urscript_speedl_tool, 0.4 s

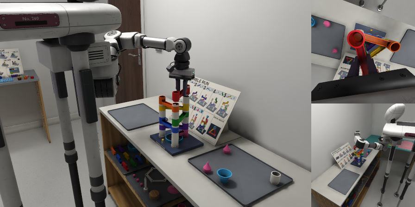R 117 382 1150, 0 100 0, -86 0 50, 21. Base. Camera 662, -1 35 94, 100 2 0

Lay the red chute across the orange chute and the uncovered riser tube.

speedl(in_tool([0.001, 0.001, 0.039, 0.00, 0.00, 0.00]), a=5)
rq_move(220)
set_base([0.000, 0.000, 0.000])
